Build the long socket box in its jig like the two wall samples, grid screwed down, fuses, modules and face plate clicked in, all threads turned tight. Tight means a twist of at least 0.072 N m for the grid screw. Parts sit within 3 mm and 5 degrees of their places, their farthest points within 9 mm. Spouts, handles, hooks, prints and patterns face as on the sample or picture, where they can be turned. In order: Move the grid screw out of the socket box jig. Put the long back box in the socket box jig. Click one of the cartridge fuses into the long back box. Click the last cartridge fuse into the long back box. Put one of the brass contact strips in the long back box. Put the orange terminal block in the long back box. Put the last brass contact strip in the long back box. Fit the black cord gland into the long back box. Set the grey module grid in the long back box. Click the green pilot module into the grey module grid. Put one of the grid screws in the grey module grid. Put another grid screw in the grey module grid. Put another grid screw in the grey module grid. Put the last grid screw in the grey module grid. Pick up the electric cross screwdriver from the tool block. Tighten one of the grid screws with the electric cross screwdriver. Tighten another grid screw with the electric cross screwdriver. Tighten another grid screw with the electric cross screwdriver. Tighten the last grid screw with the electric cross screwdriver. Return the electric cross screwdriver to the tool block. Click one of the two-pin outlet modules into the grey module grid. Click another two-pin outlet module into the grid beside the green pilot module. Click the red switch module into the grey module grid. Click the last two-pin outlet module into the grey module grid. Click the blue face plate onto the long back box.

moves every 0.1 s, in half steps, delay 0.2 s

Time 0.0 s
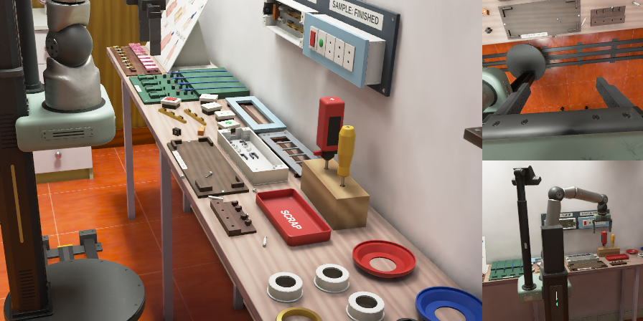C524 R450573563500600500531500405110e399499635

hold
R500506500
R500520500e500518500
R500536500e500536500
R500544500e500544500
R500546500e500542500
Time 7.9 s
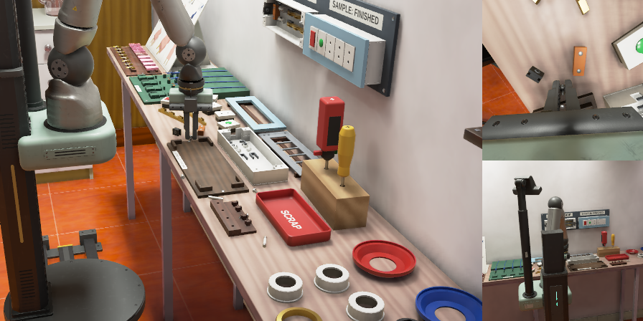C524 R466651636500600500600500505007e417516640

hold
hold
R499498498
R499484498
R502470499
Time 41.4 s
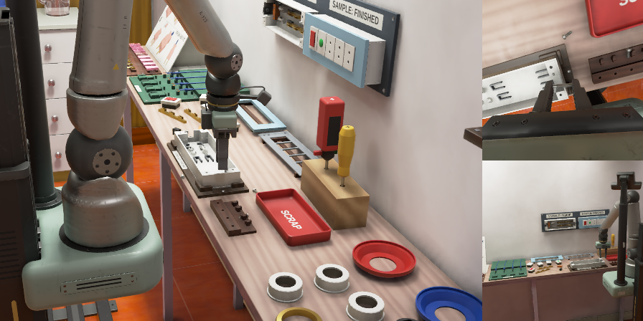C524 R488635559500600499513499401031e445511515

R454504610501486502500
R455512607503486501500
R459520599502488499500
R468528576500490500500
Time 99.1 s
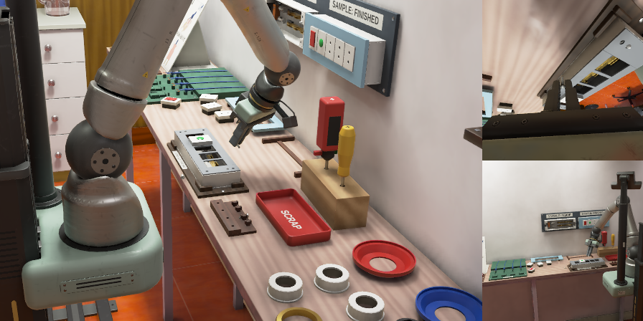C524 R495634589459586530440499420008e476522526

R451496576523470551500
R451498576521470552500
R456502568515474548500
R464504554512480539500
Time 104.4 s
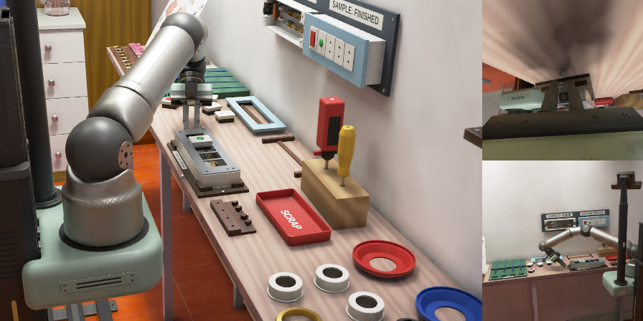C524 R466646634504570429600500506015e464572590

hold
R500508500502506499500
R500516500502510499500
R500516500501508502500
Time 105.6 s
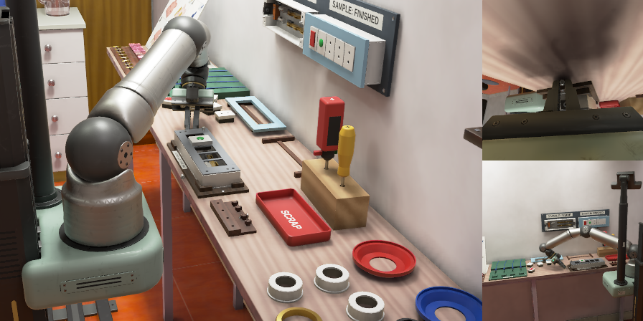C524 R466649634500571430600500500008e465574591

hold
R499486498502502499500
R498470496508508499500
R498462490521520498500e528432458
R497462486535530496500
R492464482543538495500
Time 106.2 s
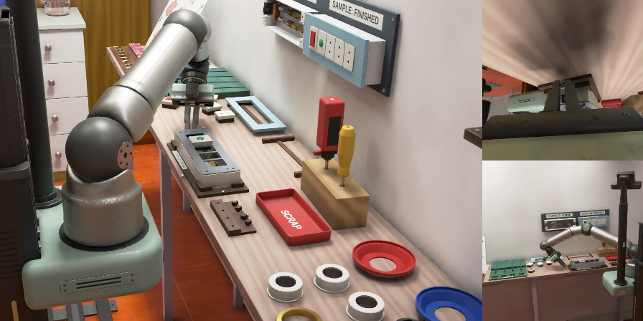C524 R465645633498574433600499496008e466570589

R490470480546542492500
R492478482546544485500
R492482482546542481500
R492484480545542477500
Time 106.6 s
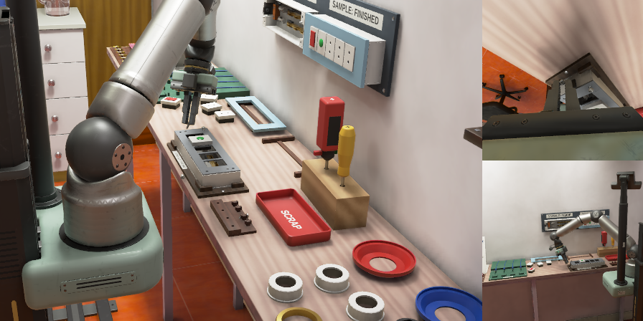C524 R464638629487592463594499466008e472547572

R493486479541542474500
R492488480540542471500
R492490480536542468500
R492492480533542465500
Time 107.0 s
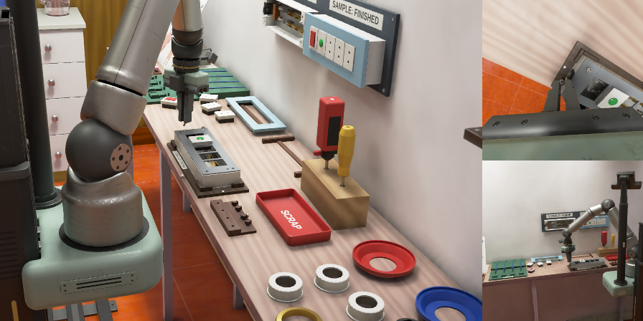C524 R462635624500600498578499437008e463527552

R492494482530544462500
R492494482527544461500
R492496482525540460500
R494500485518532465500
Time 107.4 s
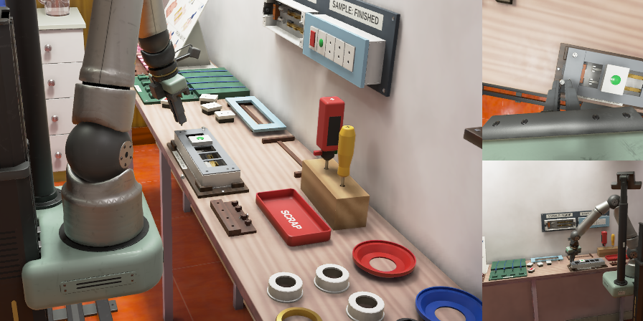C524 R461633620530594518553499415008e445518542

R496504491511524474500
R500510496505514487500
R499512498
R500510500500502500500
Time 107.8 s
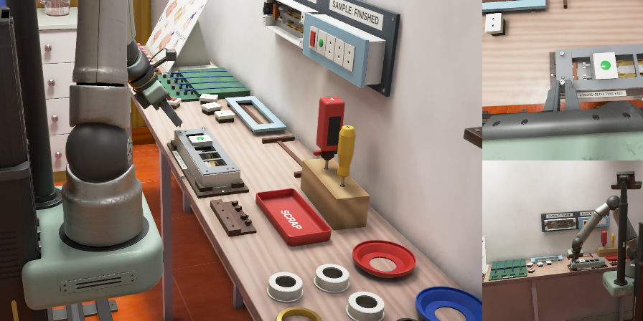C524 R459634617555581519534500406008e435518544

hold
R500500500
hold
hold
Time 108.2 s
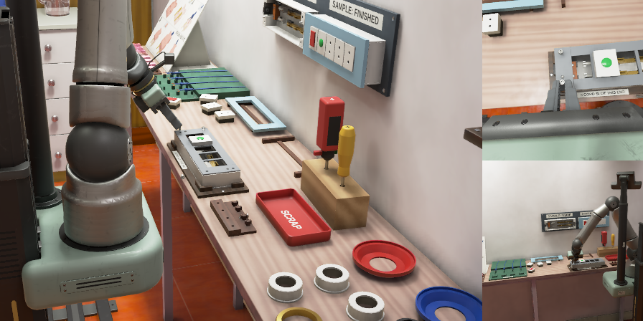C524 R459635617555581519532500405008e434519547

R503504501502500499500
R503508501
R500510500502502499500
R500510500
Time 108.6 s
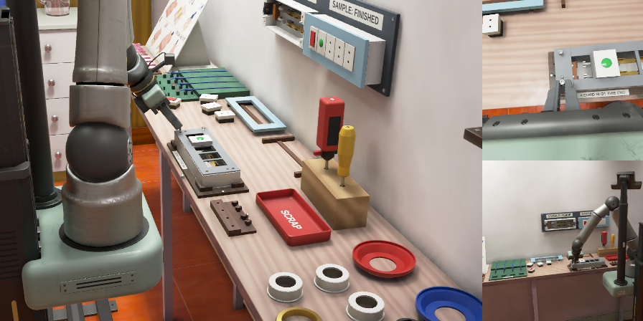C524 R460636617556581520532501405008e434519547

R500508500
hold
hold
R500500500500500500510
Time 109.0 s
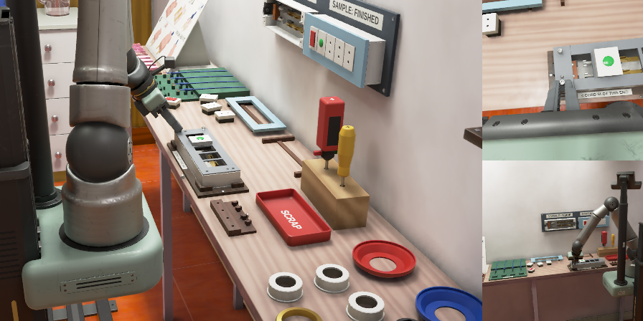C524 R460637617556580520531501405008e434520548

R500500500500500500507
hold
R500490500
R500476500
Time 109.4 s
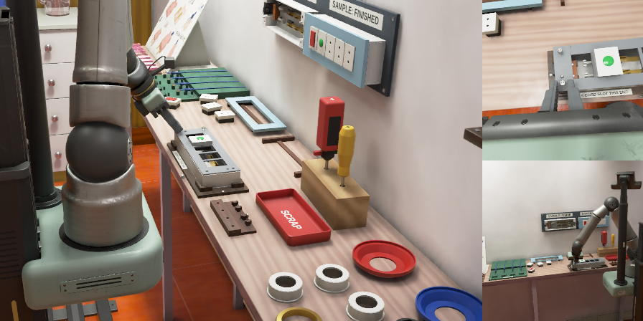C524 R460637617556580520531501405014e433520548

R500476500
R500488500
hold
hold
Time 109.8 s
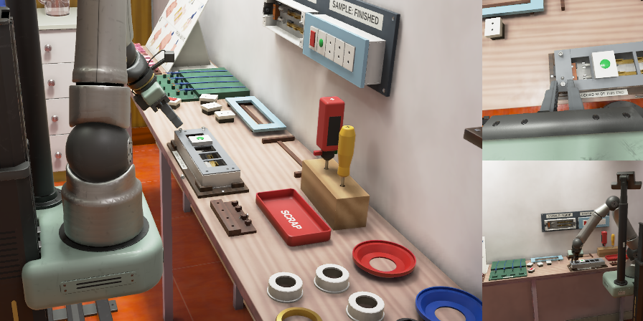C524 R460633617556580520531501405015e434519546

B500499500
B500491500
B500478500
B501464500
B501453500
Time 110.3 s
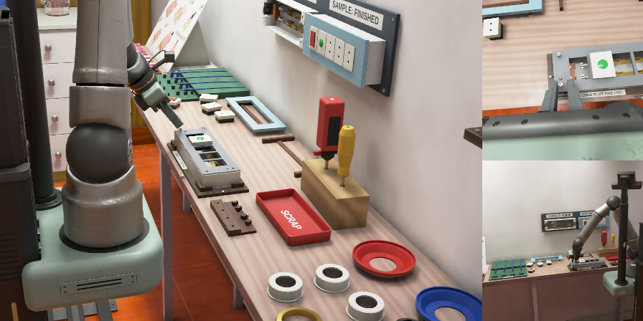C524 R460634614556580519531501405015e434519544

B500446500
B500442500
B501442500
B501447500
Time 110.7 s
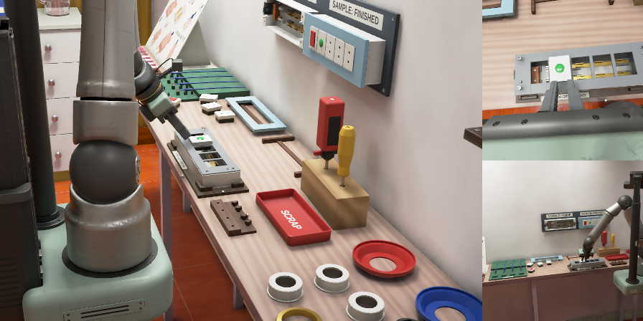C524 R466633597556580520531501405015e440519526

B500455500
B501466500
B501479500
hold
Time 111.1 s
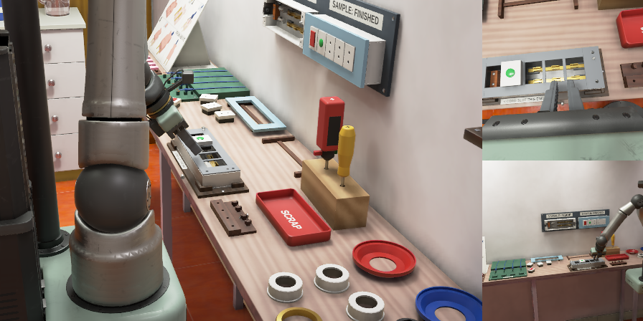C524 R475633572556580520531501405015e448519503

hold
hold
hold
hold
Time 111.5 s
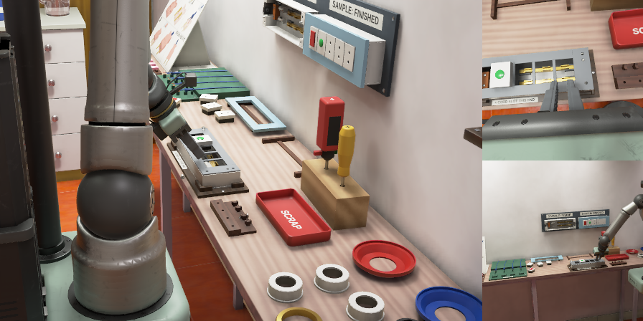C524 R476633569556580520531501405015e450519498

R498500501499500503500
R493502503496500510500
R485506506492500523500
R476512510487500536500
